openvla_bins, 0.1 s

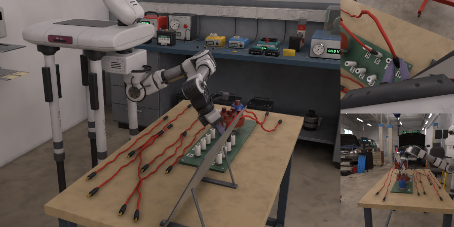R 200 75 1515, 53 73 42, 28 32 -91, 14. Base. Camera 1566, 0 -94 -35

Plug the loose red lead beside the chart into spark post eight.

127 129 128 127 143 126 0 128 128 128
